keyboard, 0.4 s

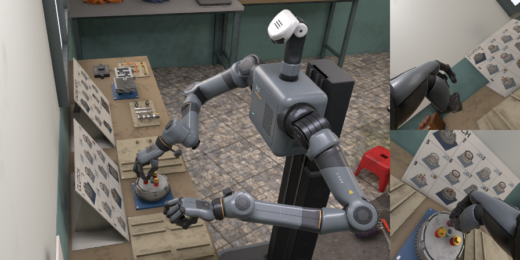R -143 1059 1265, -5 100 -3, -98 -5 -17, 1, tips 18 40 123, 24 53 125, 6 62 125, -13 42 58. L -34 956 935, -65 75 -4, 75 66 5, 13, tips 17 -26 108, 26 -67 110, 6 -44 75, -13 -40 67. Base. Camera 1154, 2 55 83, 100 -4 0

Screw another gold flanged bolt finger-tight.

R> s1 e17 x1 index 0 -1 -1 middle 0 -1 -1 ring 0 1 -2
